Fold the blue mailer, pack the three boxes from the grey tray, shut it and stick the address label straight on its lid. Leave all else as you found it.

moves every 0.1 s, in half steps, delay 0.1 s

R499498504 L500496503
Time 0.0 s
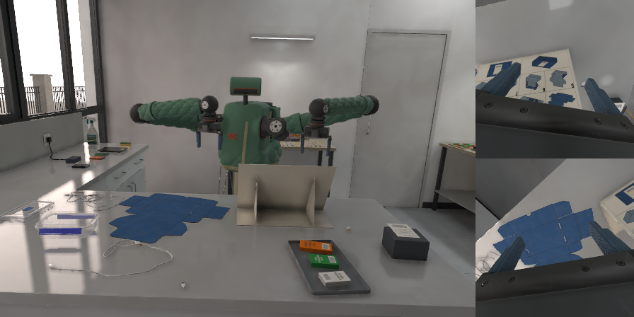C513 R466582640500600500591500459110e361546707 L595581617500600500591500459110e687526705

R500494503 L499494504
R500488503e507496493 L499490504e497500486
R500480503e505488494 L499480504e498490487
R499472504e504480493 L500470503e498480487
R499464504e504472493 L502464504e498474487
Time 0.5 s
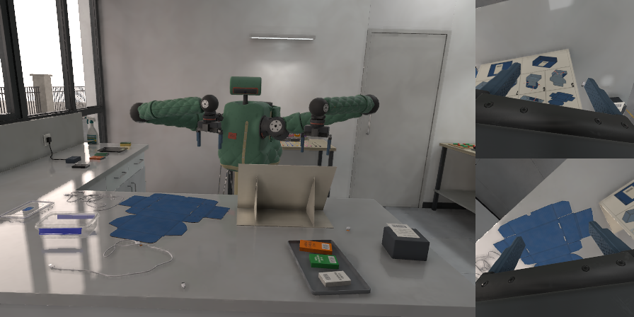C513 R466580640500600500591500459110e361544707 L595580617500600500591500459110e687524705

R499458504e505466494 L499458504e497470486
R499450501e507464493 L499450504e497468486
R499450501e507464493 L500450503e497468486
R500454503e507464493 L500452503e497468486
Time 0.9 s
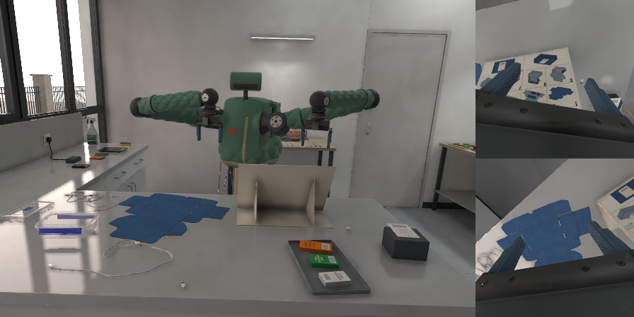C513 R466572640500600500591500459110e361536707 L595571617500600500591500459110e687516705

R499462504e504468493 L499460504e498470485
R499458504e504464493 L499456504e498466485
R497452503e505460494 L499452504e497462486
R499454504e507462493 L499452504e497464486
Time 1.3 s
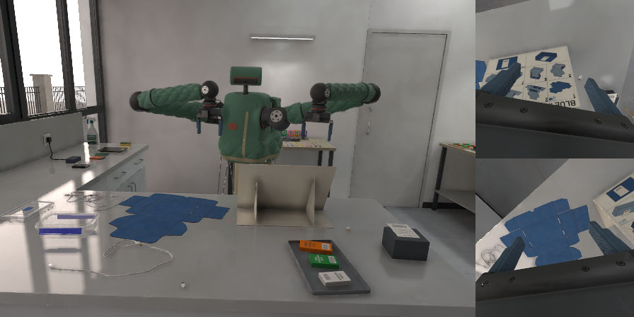C513 R466563640500600500591500459110e361528707 L595563617500600500591500459110e687508705

R499460504e505466491 L500458506e497468486
R500458503e505466491 L502458504e497466486
R499456501e507462493 L500456503e497464486
R500456503e507464493 L500456503e498466485
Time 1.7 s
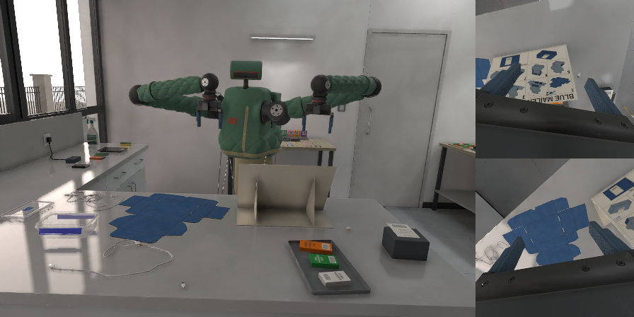C513 R466554640500600500591500459110e361519707 L595554617500600500591500459110e687499705

R499456504e507464493 L499454504e498466485
R499454504e507462493 L499454504e498464485
R499452504e505460494 L499452504e497462486
R499454504e507464493 L499454504e497466486
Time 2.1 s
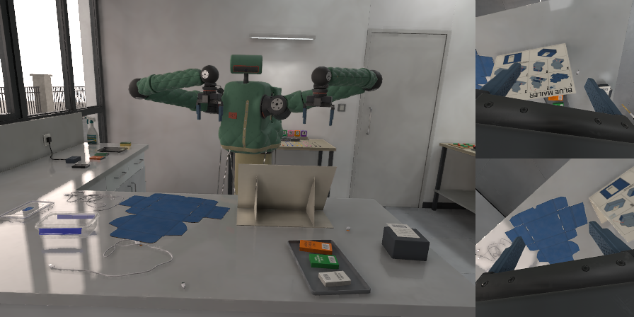C513 R466545640500600500591500459110e361509707 L595545617500600500591500459110e687490705

R497458503e507466493 L499458504e498470485
R499458501e505466491 L500458506e498470485
R500458503e505464491 L500456503e498466485
R499454504e507460493 L500452503e497462486
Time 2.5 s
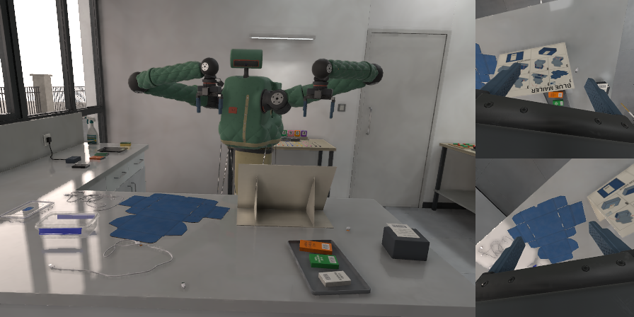C513 R466537640500600500591500459110e361501707 L595536617500600500591500459110e687482705

R499456504e507464493 L499454504e495464485
R499456504e507466493 L500456506e497468486
R499460504e505470491 L500460506e498472485
R499458504e505466491 L499458504e497468483
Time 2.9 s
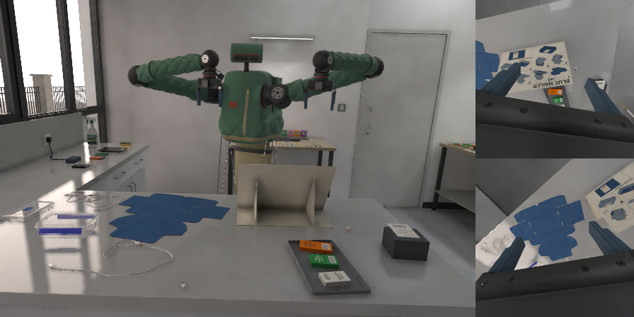C513 R466529640500600500591500459110e361492707 L595528617500600500591500459110e687473705

R500456503e507464493 L499454504e497466483
R500456503e507462493 L499454504e497466483
R499456504e507464493 L499456504e497466483
R499458504e505466491 L499458504e497466483
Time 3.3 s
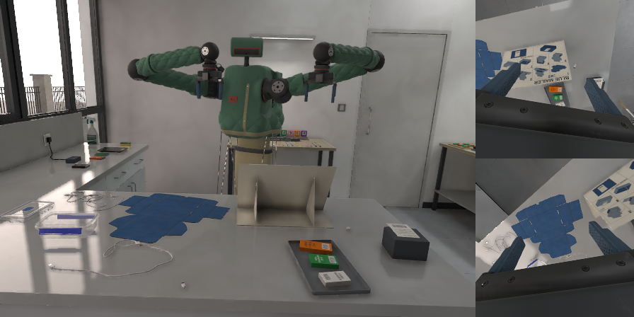C513 R466520640500600500591500459110e361484707 L595519617500600500591500459110e687464705

R499454504e507464493 L500454506e498464485
R499452504e507460493 L500452506e498464485
R499456504e507462493 L500456506e497466483
R499462504e505466491 L500462503e497468483
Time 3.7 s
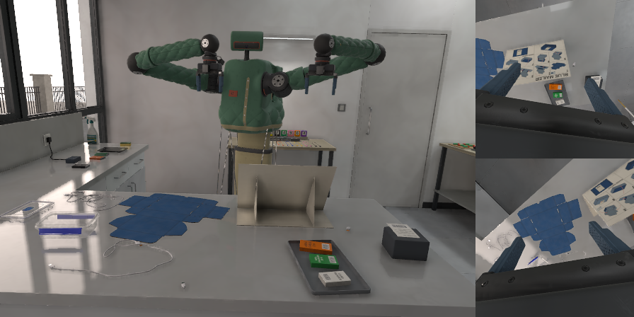C513 R466511640500600500591500459110e361475707 L595510617500600500591500459110e687455705

R497472503e505474491 L500472503e498474482
R497482503e505486491 L499480504e498486485
R500490503 L499488504
hold
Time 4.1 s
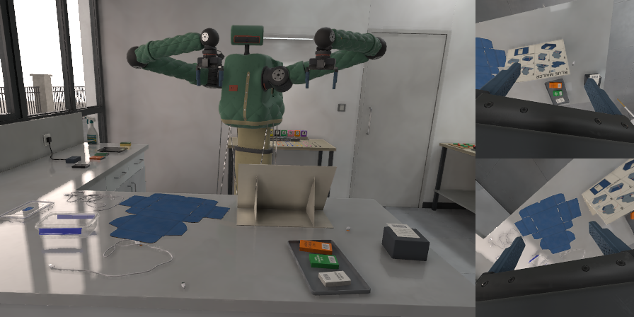C513 R466505640500600500591500459110e361468707 L595504617500600500591500459110e687448705

hold
R499494504
hold
hold
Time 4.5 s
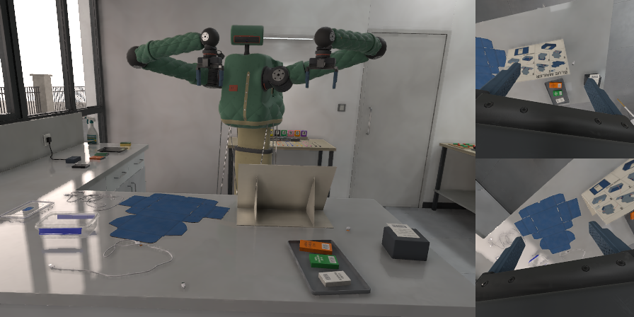C513 R466505640500600500591500459110e361468707 L595504617500600500591500459110e687448705

hold
L500500503
L501506501500498500500
L503512500499496501500e501526479
L504516498500494503500e504534479
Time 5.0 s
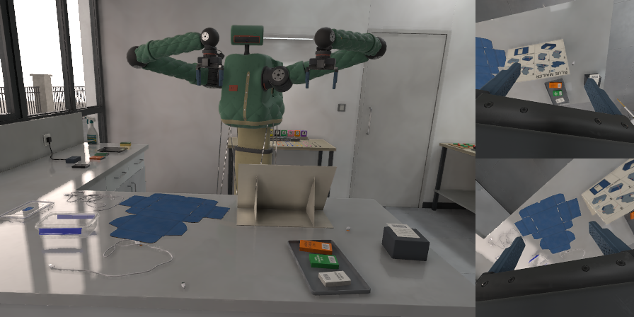C513 R466505640500600500591500459110e361468707 L595505617500600500591500459110e687448705

L504524496500494503500e503540476
L505530494500492503500e503546473
L504536493502492504500e506554473
L503542491502490504500e505562469
